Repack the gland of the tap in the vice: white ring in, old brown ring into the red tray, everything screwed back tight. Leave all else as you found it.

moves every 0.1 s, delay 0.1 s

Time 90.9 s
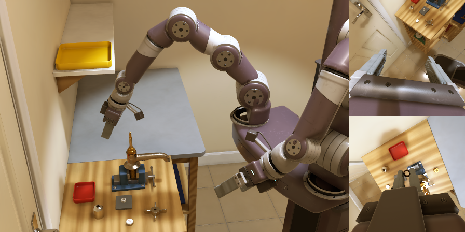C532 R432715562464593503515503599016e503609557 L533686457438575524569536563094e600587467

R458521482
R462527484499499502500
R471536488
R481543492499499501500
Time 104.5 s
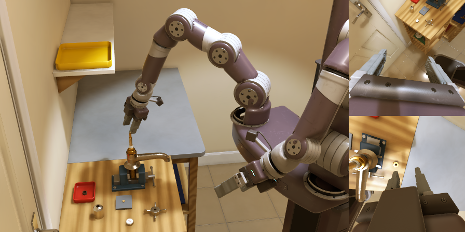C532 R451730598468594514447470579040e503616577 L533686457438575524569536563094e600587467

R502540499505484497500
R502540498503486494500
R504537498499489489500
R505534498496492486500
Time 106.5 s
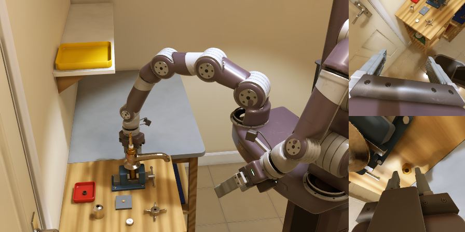C532 R454767597500600500416501554040e490652582 L533686457438575524569536563094e600587466

R501509499
R501518499
R501518499500499501500
R501513500
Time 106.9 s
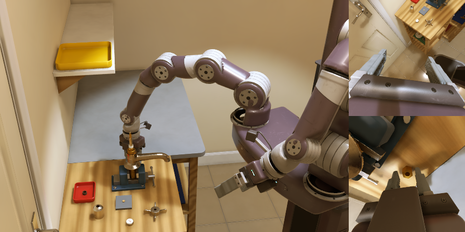C532 R454772597500600500415501553040e490656582 L533686457438575524569536563094e600587466

R502507499
hold
hold
R501498500
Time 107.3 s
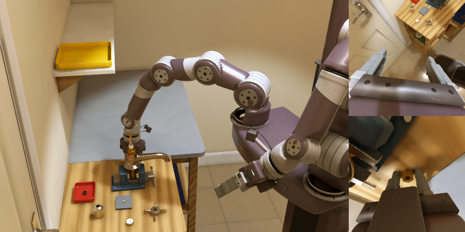C532 R454775596500600500415500553040e490660582 L533686457438575524569536563094e600587466

hold
hold
R501499500500500500460
hold
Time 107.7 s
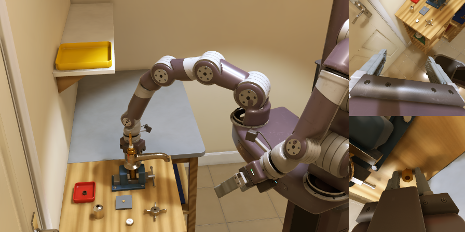C532 R454775597500600500415500553040e490660582 L533686457438575524569536563094e600587466

hold
hold
hold
hold
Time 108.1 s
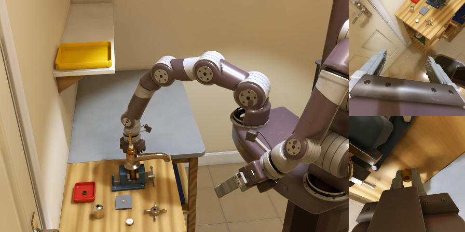C532 R454775597500600500415500553023e490660582 L533686457438575524569536563094e600587466

R501488499501498501500
R500476499502496503500
R499464500503493507500
R499455501505491510500
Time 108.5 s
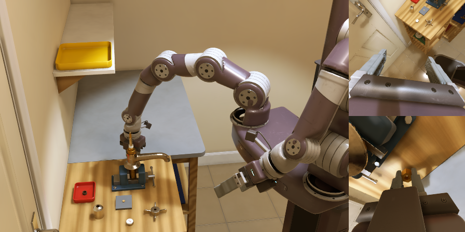C532 R454769597496600502413496549023e491654581 L533686457438575524569536563094e600587466

R499453501506489510500
R499455500505487508500
R499458500504485503500
R500461500503483500500
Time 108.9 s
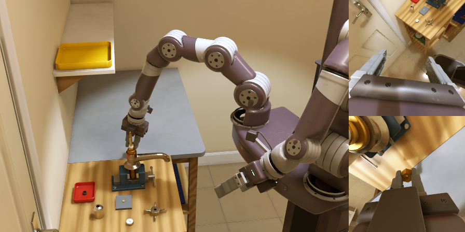C532 R453751597482598507408481534023e497635579 L533686457438575524569536563094e600587466

R500463499503482498500
R501462497503482498500
R501462493503482498500
R501464488503482499500
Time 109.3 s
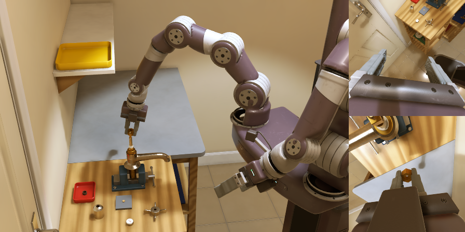C532 R453732596481598507402481504023e503622576 L533686457438575524569536563094e600587466

R502466482503482499500
R502469477502482498500
R503471470500484495500
R504474465498486492500
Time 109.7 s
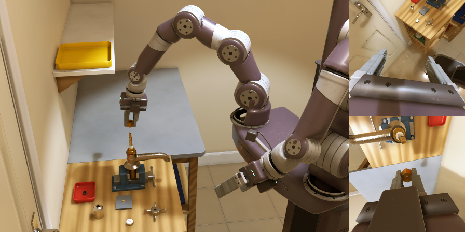C532 R453720589481598507404483480023e509612570 L533686457438575524569536563094e600587466

R505476463497487489500
R505480464497489488500
R504495474498492491500
R503509487499495494500
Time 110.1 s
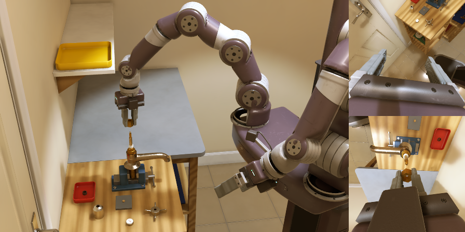C532 R455709572496600501408497460023e510607563 L533686457438575524569536563094e600587466

R502509496
hold
R501499500499500500500
hold
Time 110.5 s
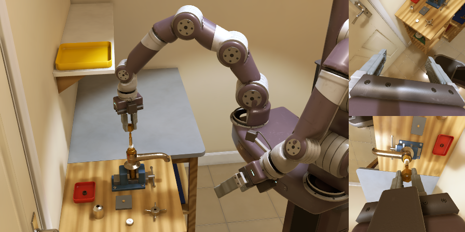C532 R456712571500600500410500457023e508609562 L533686457438575524569536563094e600587466

hold
R501505499
R501511500
R501511500
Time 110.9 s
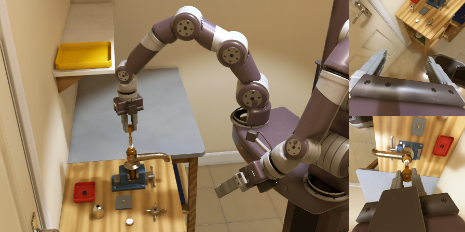C532 R456714570500600500410500457023e507610562 L533686457438575524569536563094e600587466

R501510500
R501511499
R501513499
R501517500
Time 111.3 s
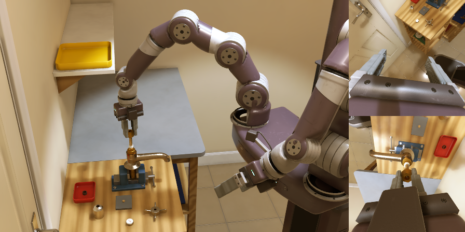C532 R456720570500600500410500457023e505613562 L533686457438575524569536563094e600587466

R501521500
R501521500
R502519500
R501514500
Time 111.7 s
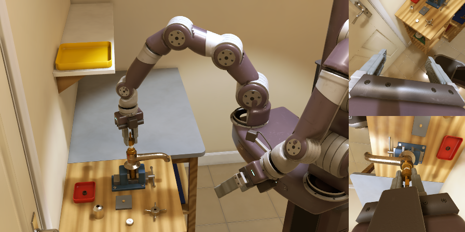C532 R456729571500600500410500457023e501618563 L533686457438575524569536563094e600587466

R501509499
R501503499
hold
hold
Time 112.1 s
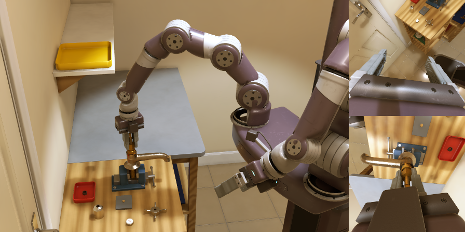C532 R456732571500600500410500457023e499621563 L533686457438575524569536563094e600587466

R501501500500511500500
R501501500500525500500
R501501500501538500500
R501501500501549500500
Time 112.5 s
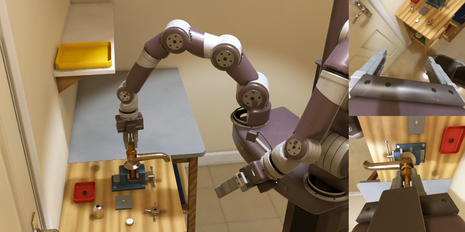C532 R456733571500600500402500481023e499621563 L533686457438575524569536563094e600587466

R501501500501554500500
R501501500501554500500
R501501500501554500500
R501500500501553500500
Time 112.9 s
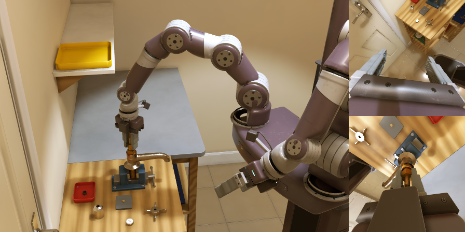C532 R456733571500600500413500549023e499621563 L533686457438575524569536563094e600587466

R501500500501554500500
R501500500500554500500
R501500500500554500500
R501500500500554499500
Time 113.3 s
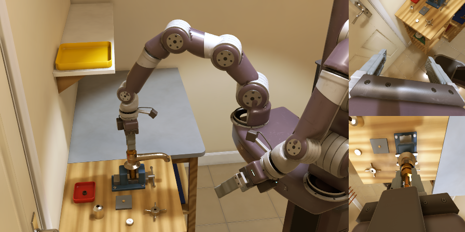C532 R456733571500600500486500599023e499621563 L533686457438575524569536563094e600587466

R501500500500554499500
R501500499500554500500
R501500499500553500500
R501500500500553499500
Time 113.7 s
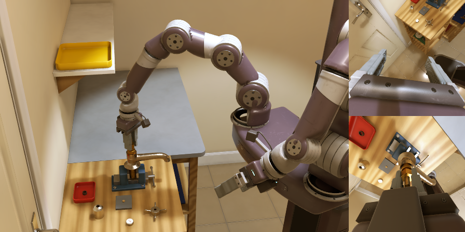C532 R456733571500600500563500578023e499621563 L533686457438575524569536563094e600587466

R501500500500554500500
R501500500500554500500
R501500499500553500500
R501500499500553500500
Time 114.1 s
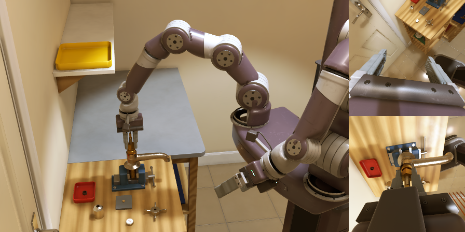C532 R456733571500600500600500507023e499621563 L533686457438575524569536563094e600587466

R501500499500554500500
R501500499500553500500
R501500499500553500500
R501500499500553500500
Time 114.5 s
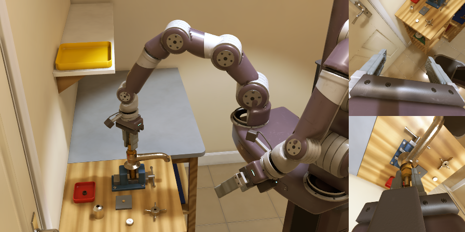C532 R456733571500600500573500432023e499621563 L533686457438575524569536563094e600587466

R501500499500553500500
R501500499500550500500
R501500499500531500500
R501500499500511500500
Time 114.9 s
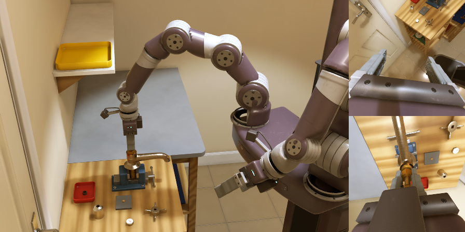C532 R456733571500600500508500400023e499621563 L533686457438575524569536563094e600587466

hold
hold
R501500499500500500512
hold
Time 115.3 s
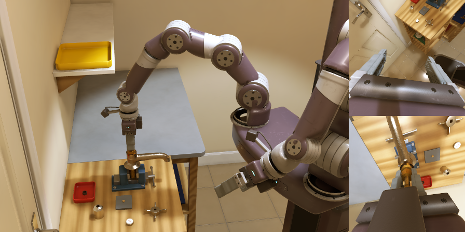C532 R456733571500600500503500400028e499621563 L533686457438575524569536563094e600587466

R501499500500496500500
R501498500500477500500
R501498500500457500500
R501499500499449500500
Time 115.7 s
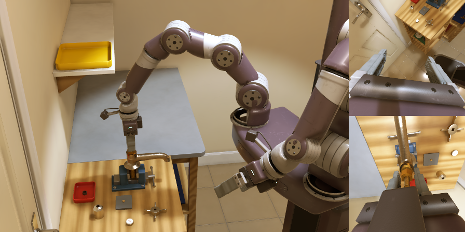C532 R456733570500600500527500404035e499622563 L533686457438575524569536563094e600587466

R501499500499448500500
R501499500500448501500
R501499499500447501500
R502499499500447500500
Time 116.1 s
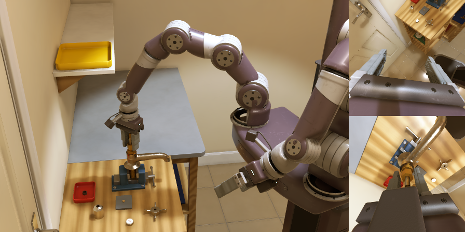C532 R456733571500600500588500452035e499622563 L533686457438575524569536563094e600587466

R502498500500447500500
R501498500500448500500
R501499500500448500500
R501499500500447500500
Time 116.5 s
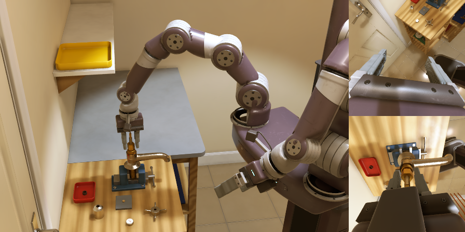C532 R456733570500600500595500531035e499621563 L533686457438575524569536563094e600587466

R501499500500448500500
R501499499500448500500
R501499499500448500500
R501499500500447500500
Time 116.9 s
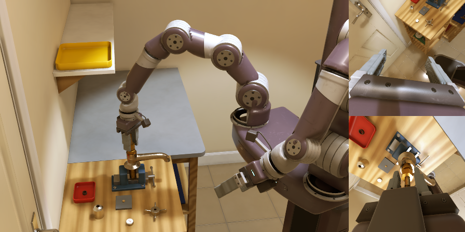C532 R456733570500600500544500590035e499621563 L533686457438575524569536563094e600587466

R501499500500447500500
R501499500500447500500e497498500
R501499500500447500500
R501499500501448500500
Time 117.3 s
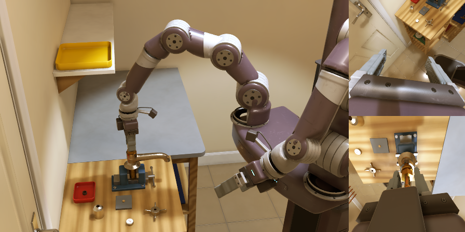C532 R456733571500600500465500594035e499621563 L533686457438575524569536563094e600586466

R502499500501448500500
R501498499500448500500
R501499500500447500500
R501499500500448500500
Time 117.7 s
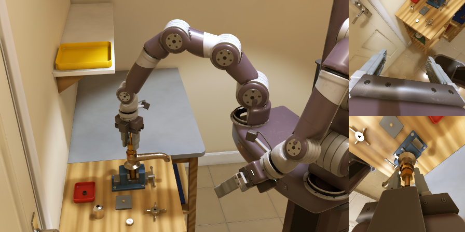C532 R456733570500600500413500549035e499621563 L533686457438575524569536563094e599586466

R501499500500448500500
R501499500500448500500
R501499500500451500500
R501499499499470500500
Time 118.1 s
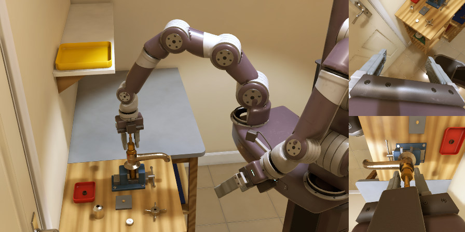C532 R456733571500600500407500462035e499621563 L533686457438575524569536563094e599586466

R501499499499490500500
hold
hold
R502499500500501501465
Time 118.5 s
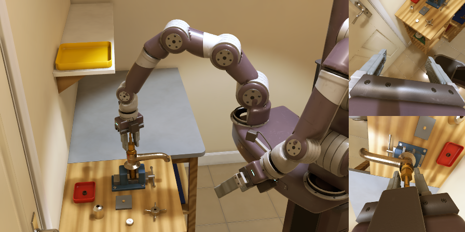C532 R455733570500600500416500446035e499621563 L533686457438575524569536563094e599586466

hold
R501498500501500500500
hold
R501498500500500500500
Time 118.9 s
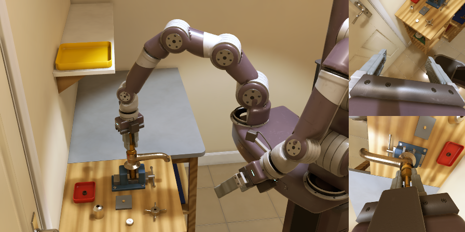C532 R456733571500600500415500447023e499621563 L533686457438575524569536563094e599586466

hold
hold
hold
hold
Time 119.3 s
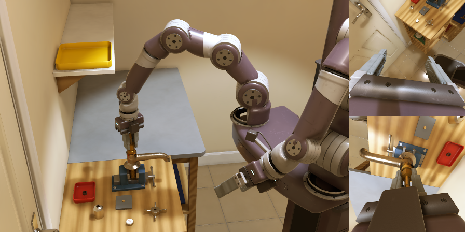C532 R456733571500600500415500447023e499621563 L533686457438575524569536563094e599586466

hold
hold
hold
R501498500500522500500
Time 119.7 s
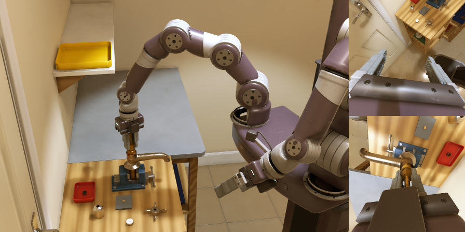C532 R456733571500600500415500447023e499621563 L533686457438575524569536563094e599586466

R501498500500545500500
R501498500500552500500
R501498500500552500500
R501498500500552500500
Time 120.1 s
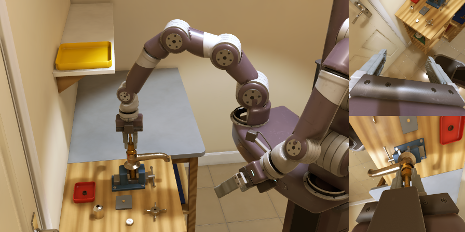C532 R456733571500600500400500508023e499621563 L533686457438575524569536563094e599586466

R501498500500552500500
R501498500500552500500
R501498500500553500500
R501498500500553500500
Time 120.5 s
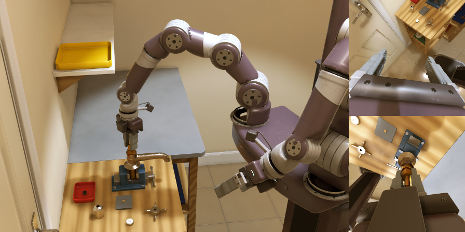C532 R456733571500600500436500577023e499621563 L533686457438575524569536563094e599586466

R501498500500553500500
R501498500500552500500
R502498500500552500500
R502498500500553500500
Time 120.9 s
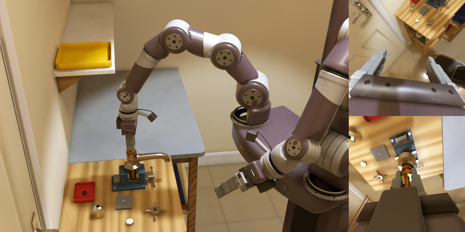C532 R456733571500600500511500599023e499621563 L533686457438575524569536563094e599586466

R502498500500553500500
R501498500500553500500
R501498500500552500500
R501498500500552500500
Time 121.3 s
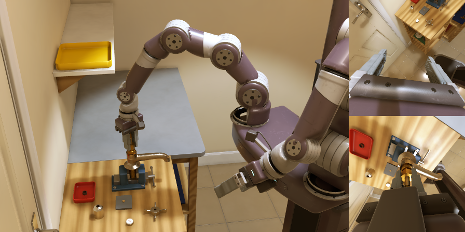C532 R456733571500600500580500560023e499621563 L533686457438575524569536563094e599586466

R501498500500552500500
R501498500500553500500
R501498500500553500500
R501498500500553500500
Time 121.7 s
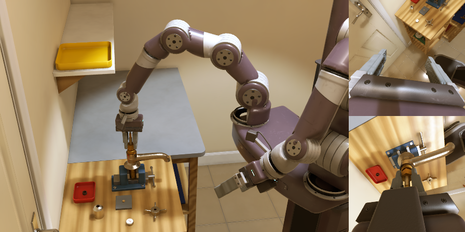C532 R456733571500600500600500495023e499621563 L533686457438575524569536563094e599586466

R501498500500553500500
R501498500500553500500
R501498500500553500500
R501498500500552500500
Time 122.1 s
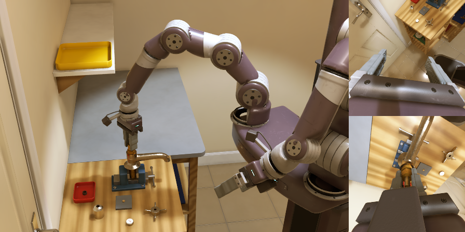C532 R456733571500600500565500424023e499621563 L533686457438575524569536563094e599586466

R501498500500549500500
R501498500500530500500
R501498500500510500500
hold
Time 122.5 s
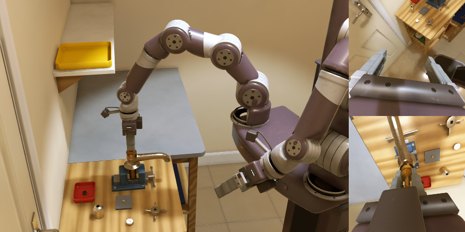C532 R456733571500600500504500400023e499621563 L533686457438575524569536563094e599586466

hold
R501498500500500500512
hold
hold
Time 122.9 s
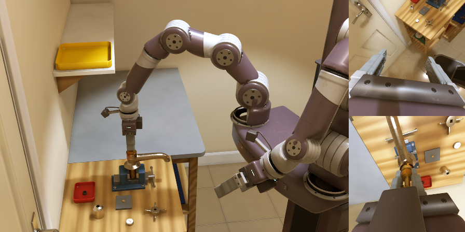C532 R456733571500600500503500400035e499621563 L533686457438575524569536563094e599586466

hold
R502499499500496500500
R502499499500477500500
R501499500500458500500
